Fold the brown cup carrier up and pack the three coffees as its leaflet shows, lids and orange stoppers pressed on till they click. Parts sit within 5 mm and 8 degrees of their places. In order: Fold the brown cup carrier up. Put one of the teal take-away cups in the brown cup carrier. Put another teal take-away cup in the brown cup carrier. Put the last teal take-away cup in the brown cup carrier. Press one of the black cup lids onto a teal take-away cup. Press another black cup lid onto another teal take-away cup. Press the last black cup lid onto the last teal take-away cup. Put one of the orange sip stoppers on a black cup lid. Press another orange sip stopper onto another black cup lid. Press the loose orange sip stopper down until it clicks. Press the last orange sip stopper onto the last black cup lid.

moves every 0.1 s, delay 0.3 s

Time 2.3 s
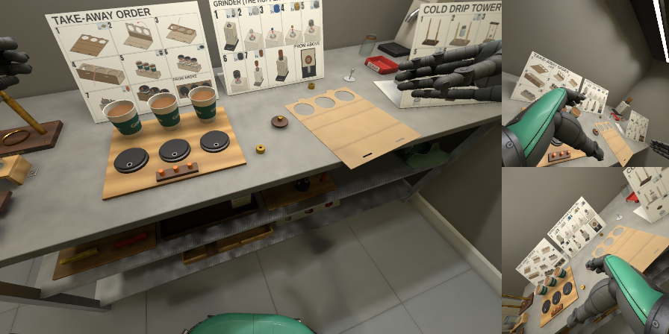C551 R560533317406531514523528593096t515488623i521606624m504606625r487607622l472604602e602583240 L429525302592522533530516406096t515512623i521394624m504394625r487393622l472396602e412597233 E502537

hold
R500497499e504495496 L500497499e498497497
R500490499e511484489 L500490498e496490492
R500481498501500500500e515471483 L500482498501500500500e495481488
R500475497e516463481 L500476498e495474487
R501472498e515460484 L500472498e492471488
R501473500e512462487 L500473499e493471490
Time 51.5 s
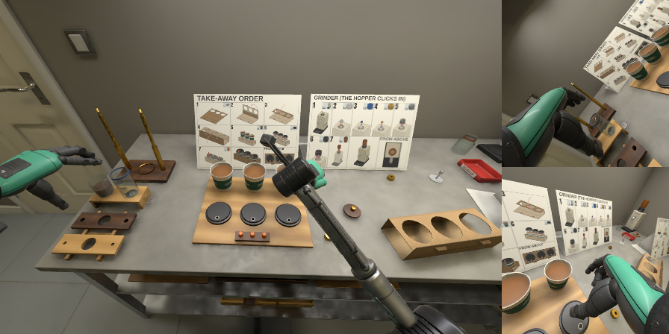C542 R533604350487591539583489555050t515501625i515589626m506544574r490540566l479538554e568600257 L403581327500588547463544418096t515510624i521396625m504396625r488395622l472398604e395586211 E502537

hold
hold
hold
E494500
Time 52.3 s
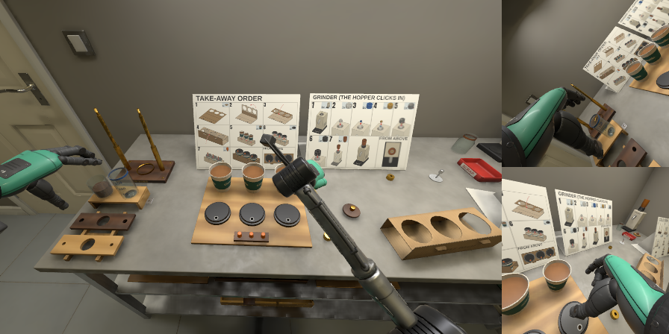C542 R532604350486591539582489555050t515501625i515589626m506544574r490540566l479538554e567600257 L403581327500588547463544418096t515510624i521396625m504396625r488395622l472398604e394586210 E502537

E412495
E441496
hold
hold
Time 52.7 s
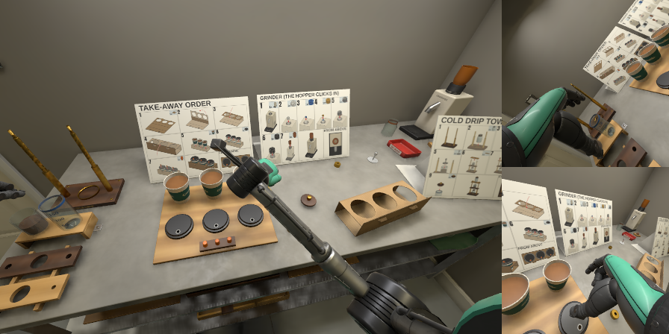C541 R496604354476591534564489576050t515501625i515589626m506544574r490540566l479538554e556601274 L379581296487588545487544411096t515510624i521396625m504396625r488395622l472398604e403586181 E485536

hold
hold
hold
hold
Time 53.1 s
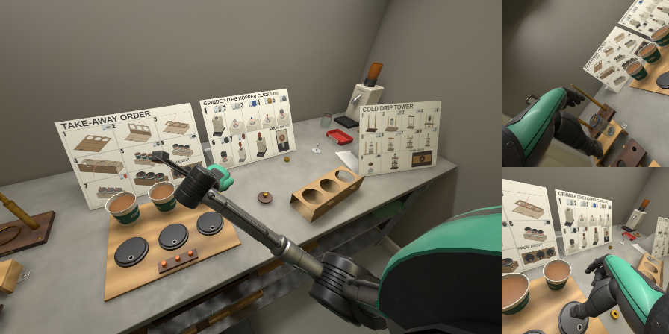C540 R471605350470591528547489587050t515501625i515589626m506544574r490540566l479538554e545601284 L367582270478588542505544410096t515510624i521396625m504396625r488395622l472398604e414587163 E474536

R494499511500501501500e494495508
R487499523500502502500e490488520
R481498534499501502500e486483526
R480499538498500503500e487479529
R480499538496497504500e487479525
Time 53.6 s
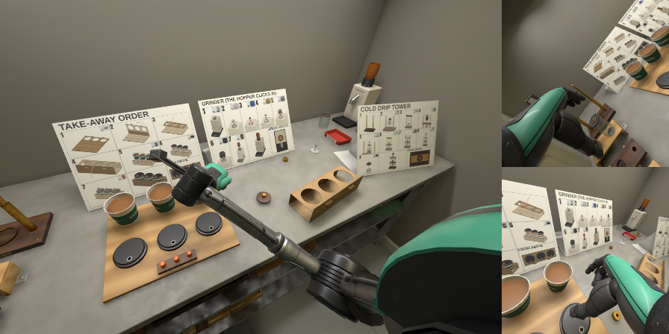C540 R469605353469591528548489587050t515501625i515589626m506544574r490540566l479538554e544601286 L367582270478588542505544410096t515510624i521396625m504396625r488395622l472398604e414587163 E474536

R483501534495495504500e490480522
R489504525495495503500e496484516
R495507516496496502500e501490511
R498506507e502496505
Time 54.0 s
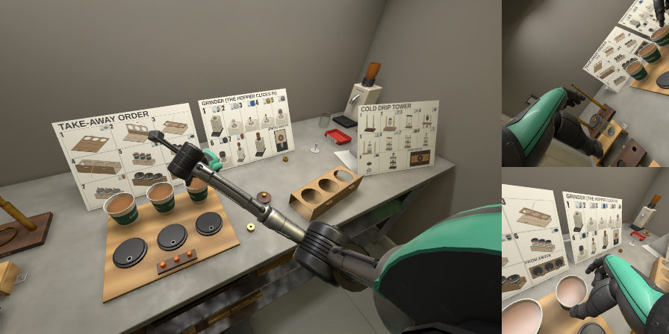C540 R461605368465591524547495588050t515501625i515589626m506544574r490540566l479538554e539593296 L367582270478588542505544410096t515510624i521396625m504396625r488395622l472398604e414587162 E474536

R499503502
hold
hold
hold
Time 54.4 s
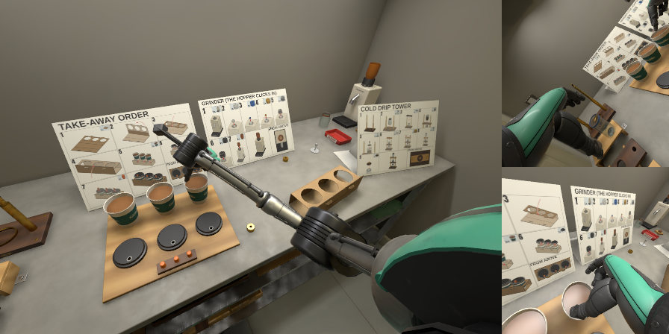C540 R458607373462591518542500591050t515501625i515589626m506544574r490540566l479538554e537588301 L367582270478588542505544410096t515510624i521396625m504396625r488395622l472398604e414587162 E474536

hold
Rt500499500i501503500m500500504r500500501
Rt500494499i503508500m499501520r500498512l501498504
Rt500490499i505512500m498522542r498513541l501498527
Rt500489498i505512499m498555544r496539553l497521550
Rt500492498i503508498m499553527r497567538l492559544
Rm500534507r500547514l492565519
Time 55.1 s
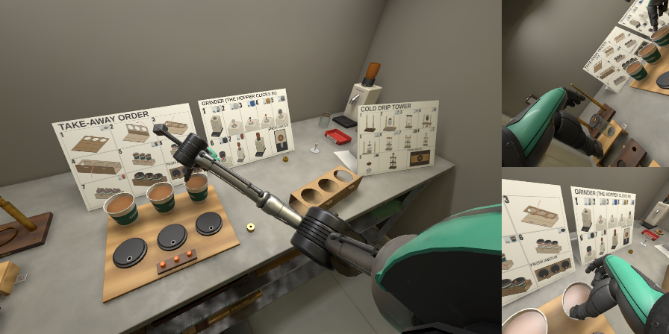C540 R458607374462591518542500591053t515500625i516593626m506543582r490539570l479537555e538588301 L367582270478588542505544410096t515510624i521396625m504396625r488395622l472398604e414587162 E474536

Rm500517499r501523500l495543497
Rr501510498l499516494
Rl500506497
Rm500501500r500505499
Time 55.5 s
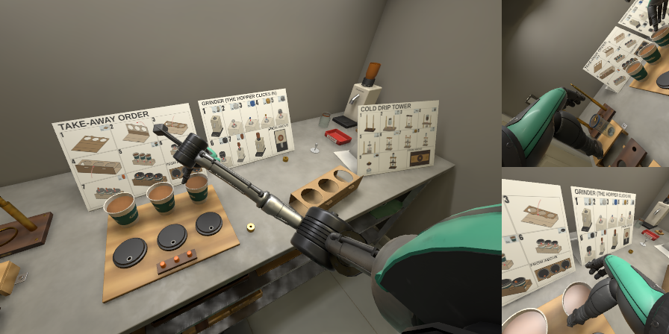C540 R458607374462591518542500591096t515488623i520603625m504598626r487597624l473587609e538588301 L367582270478588542505544410096t515510624i521396625m504396625r488395622l472398604e414587162 E474536

hold
R499502498
R498508494
R497515492
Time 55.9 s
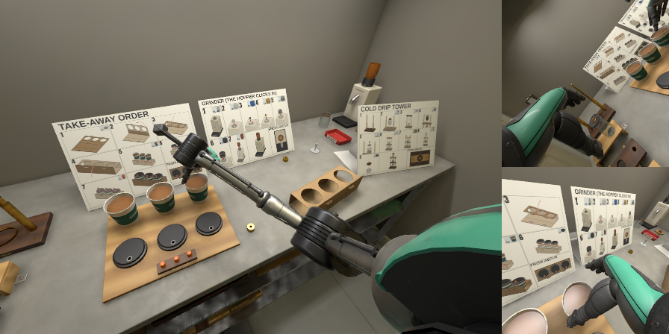C540 R458607374462591518543500591096t515488623i520602625m504606625r488606622l472604603e538588301 L367582270478588542505544410096t515510624i521396625m504396625r488395622l472398604e414587163 E474536

R498521493
R499523496
R500520499
R501515499
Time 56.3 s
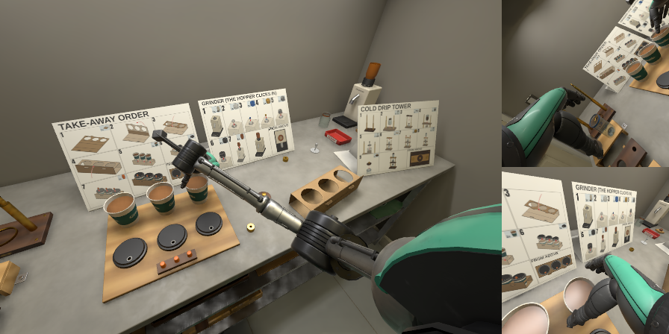C540 R457611372462591518543500591096t515488623i520602625m504606625r488607622l472604603e538589300 L367582270478588542505544410096t515510624i521396625m504396625r488395622l472398604e414587163 E474536

R501508500
R500502500
hold
hold
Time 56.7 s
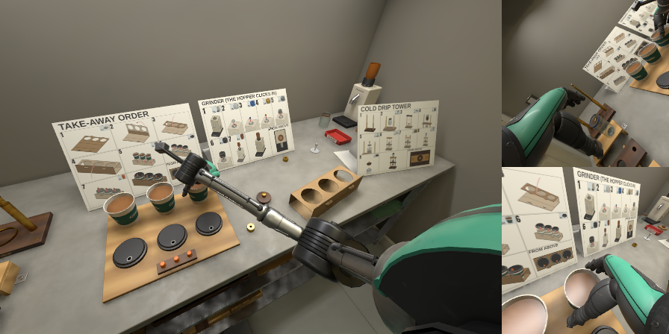C540 R457619371462591518542500591096t515488623i520602625m504606625r488607622l472604603e538591298 L367582270478588542505544410096t515510624i521396625m504396625r488395622l472398604e414587162 E474536

hold
hold
R500499500
hold
R500499499
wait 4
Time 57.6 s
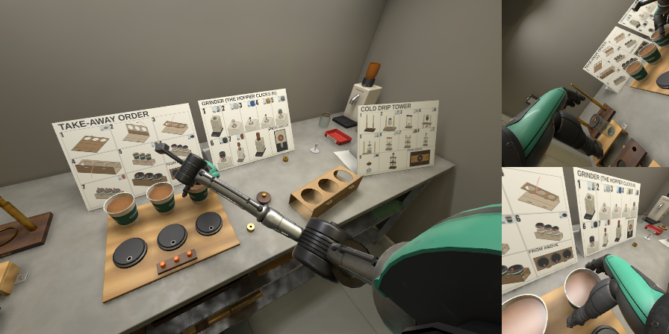C540 R457619371462591518543500591096t515488623i520602625m504606625r488607622l472604603e538592298 L367582270478588542505544410096t515510624i521396625m504396625r488395622l472398604e414587162 E474536

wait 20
Rt500507501i501500500m500497500r500498500l500498501
Rt500513501i501494500m500492500r500492500l500494503
Rt500516501i500490500m500488500r500488500l500490505
Rt499514500i500491499m500488500r500488500l500489504
Rt499506500i500491499m500488500r500488500l500495502
Rt500506500i500499500m500500501r500495500l500499500
Rt501520500i500492501m500499500
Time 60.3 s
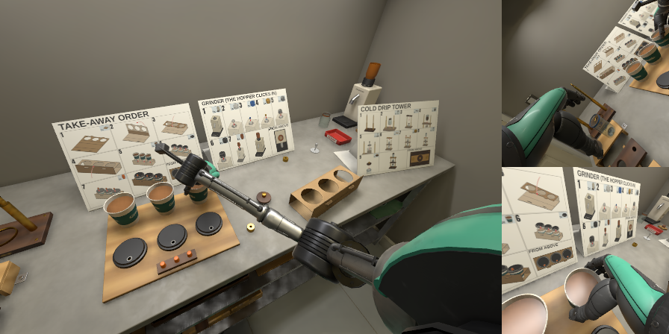C540 R457619371462591518543500590082t516500624i521595626m504598625r488598622l472595607e538592297 L367582270478588542505544410096t515510624i521396625m504396625r488395622l472398604e414587163 E474536

Rt502534496i499486501m500496499
R501498500t503536494i499480500m500492499
R506487502500498500500t503536493i499476499m500488499
R514474503500496500500i500475499m500487499r500497500l500497501
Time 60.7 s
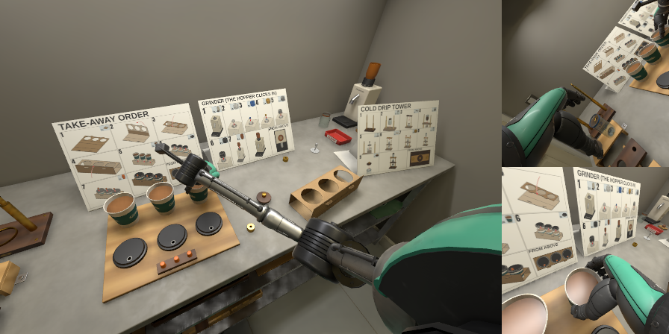C540 R457619371462591518543500590072t515506624i521593625m504592626r488589622l472591608e538592297 L367582270478588542505544410096t515510624i521396625m504396625r488395622l472398604e414587162 E474536

R529467505500493500500e530496508
R543468505500492500500t502532494i500480500m501489499e543496507
R553472505500492500500t502529495i499482500e550496503
R555475504500493500500t502527496i499483500m500491499e550495499
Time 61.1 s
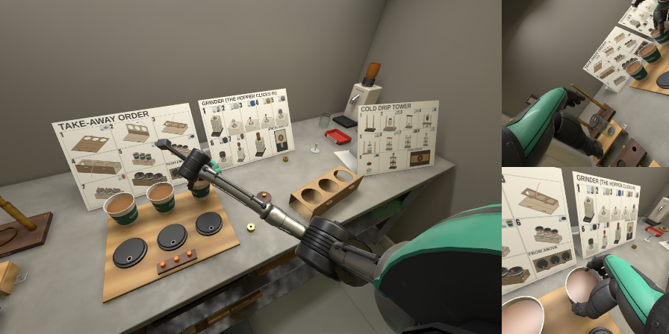C540 R460614371461591517540500592069t515509624i521593625m504592625r488589622l472590608e541591298 L367582270478588542505544410096t515510624i521396625m504396625r488395622l472398604e414587162 E474536

R556479503500495500500t502525497i499484501m500492500e549494496
R557481501t502523498i500485501e548492493
R558485499499501500500t502522498m500493500
R559487498499503500500i500484501
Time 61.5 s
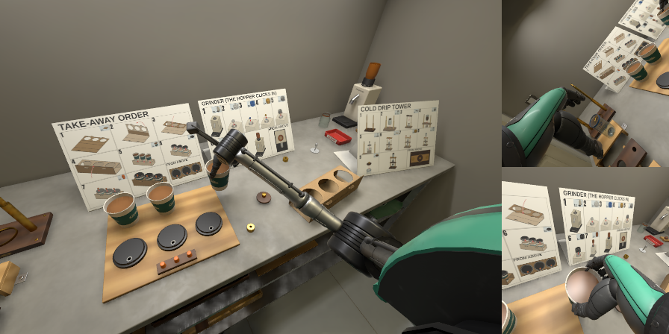C540 R479603373460591513530500595069t515508624i521593625m504592625r488587622l472588609e559590300 L367582270478588542505544410096t515510624i521396625m504396625r488395622l472398604e414587162 E474536

R559490496500506500500t502526497i499482500m500492499
R559492494500509500500t503531495i499480500m500491499
R559494492500511500500t503533494i499479499m500490499
R559496491500512500500t503533495i500480500
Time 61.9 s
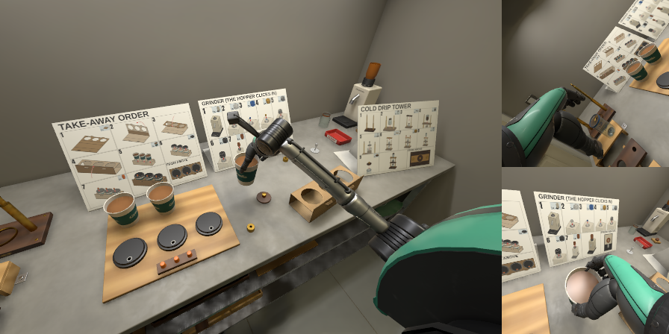C540 R502596372459591513530500595070t515508624i521593625m504592625r488586622l472588609e578586295 L367582270478588542505544410096t515510624i521396625m504396625r488395622l472398604e414587162 E474536

R559499490499514499500t503531495
R558502489499516499500t502530496i500481500m501491500
R556505488500518499500t502528496i499482500
R553508488500518500500t502527496m500492499
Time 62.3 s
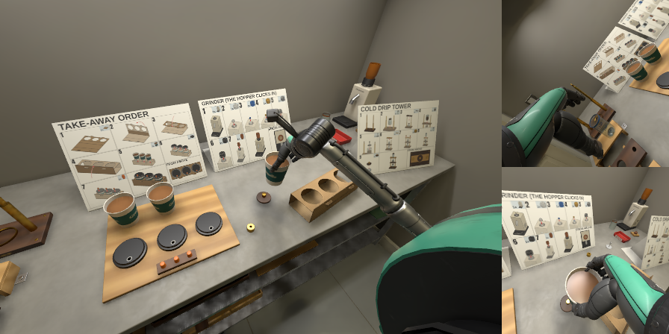C540 R526594370461590519543500590069t515508624i521592625m504591625r488586622l472588609e594583285 L367582270478588542505544410096t515510624i521396625m504396625r488395622l472398604e414587162 E474536

R541510490500515500500i499483500m500492499e507504474
R528511492499511499500t502526497
R515508496499507499500
Rt502525497
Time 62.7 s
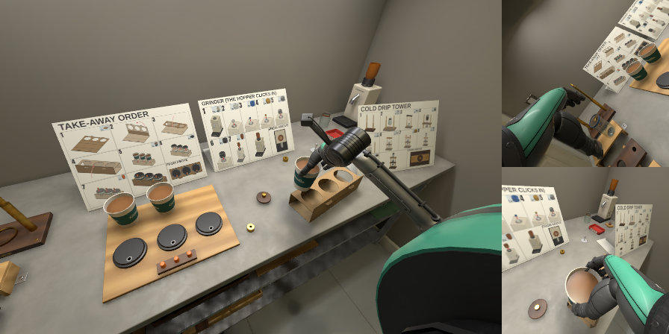C540 R549596365466590527562500578069t515508624i521592625m504591625r488586622l472588609e601584271 L367582270478588542505544410096t515510624i521396625m504396625r488395622l472398604e414587162 E474536

hold
Rm500493500
hold
hold
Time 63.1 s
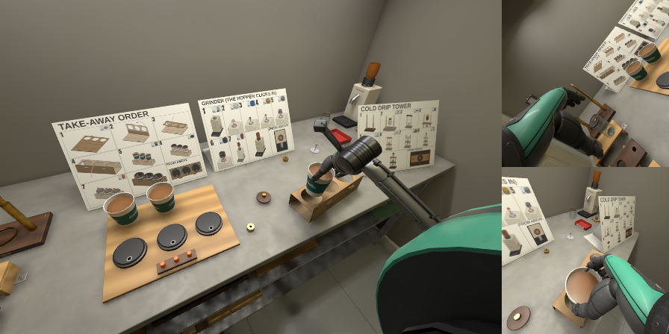C540 R557599363470591529571501571069t515508624i521592625m504591625r488586622l472588609e602584266 L367582270478588542505544410096t515510624i521396625m504396625r488395622l472398604e414587162 E474536

R500509503
R499519506
R499526505
R499528502
R500530500e498504491
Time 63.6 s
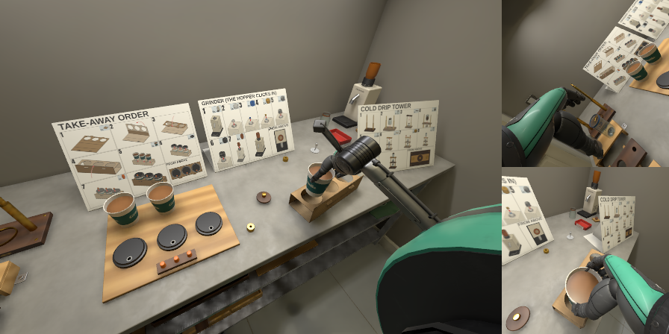C540 R557600364470591529571500571069t515508624i521592625m503591625r488586622l472588609e602584266 L367582270478588542505544410096t515510624i521396625m504396625r488395622l472398604e414587162 E474536

R500529499e498503491
R500526499e498504492
R500522499e498504494
R500513499
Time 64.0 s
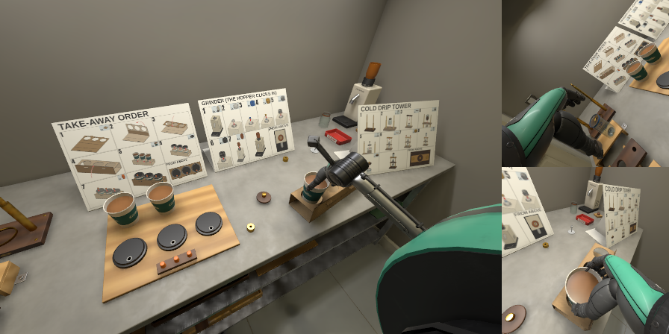C540 R556612366470591529571501571069t515508624i520592625m503591625r488586622l472588609e600587264 L367582270478588542505544410096t515510624i521396625m504396625r488395622l472398604e414587162 E474536

hold
hold
R501501500t501519499i500487501m500494500
Rt500506500i500496501m500498500
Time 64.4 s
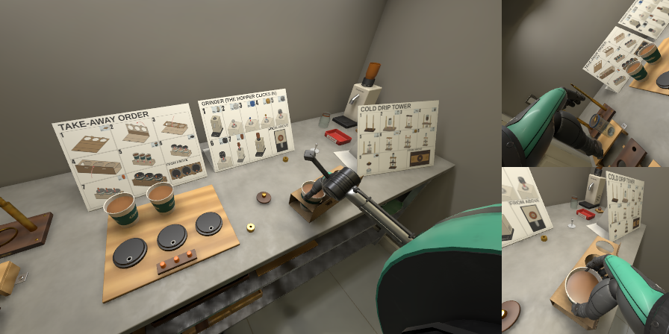C540 R556621366470591530571501571069t516508624i521592625m503591625r488586622l472588609e600588262 L367582270478588542505544410096t515510624i521396625m504396625r488395622l472398604e414587162 E474536

R500501500t500499500i500501500m500501500r500501500l500501500
Rr500502500l500502500
Rt500499500i500501500m500502500r500503500l500502500
Rt500498500i499502500m500503500r500503500l500502499
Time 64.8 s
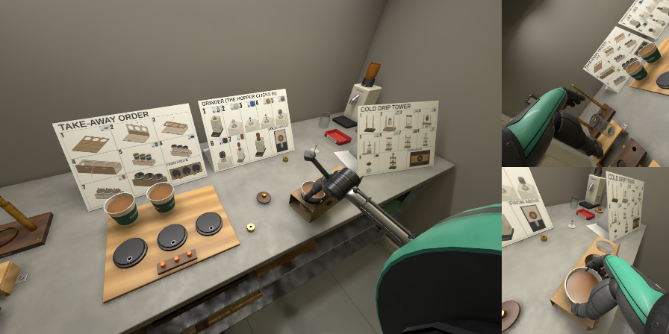C540 R556621366470591530571500571070t516507624i521593625m504591625r488586622l472588609e600588262 L367582270478588542505544410096t515510624i521396625m504396625r488395622l472398604e414587163 E474536

Rt499493500i499505500m500506500r500506500l500506498
Rt499487500i500508500m500510500r500511500l500510496
Ri500504501m500507500r500510500
Rt500495500i501501500m500502500
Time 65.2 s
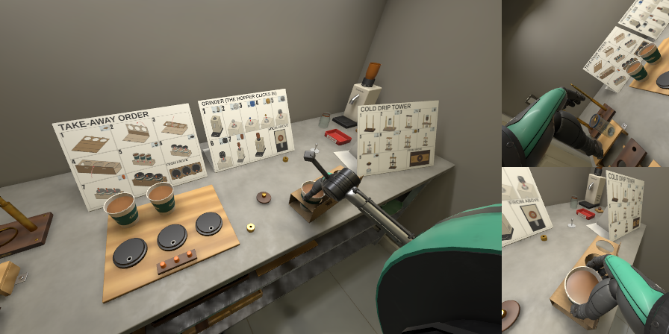C540 R556622366470591529571501571075t516505624i521596625m504594625r488589622l472590609e599588262 L367582270478588542505544410096t515510624i521396625m504396625r488395622l472398604e414587163 E474536

R500497500i500497500m500498500
R500484500i501500500
R497471501501499499500i500503499
R483465502504497495500i500502499
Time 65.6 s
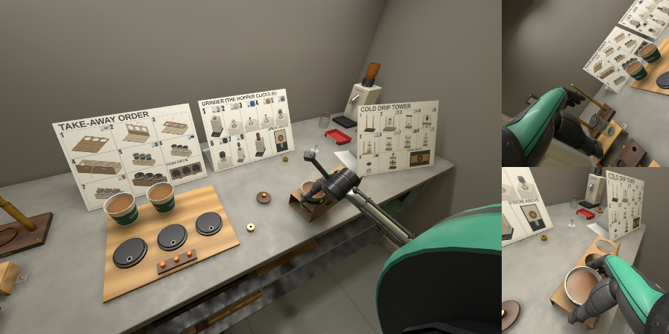C540 R556622366470591529571501571095t515492624i521602625m503603625r488600622l472600605e600588262 L367582270478588542505544410096t515510624i521396625m504396625r488395622l472398604e414587163 E474536

R466468503506494491500i500501499e497494527
R453474504507492489500e492496533
R447481504508490490500e485500533
R445486503508490492500e478506529
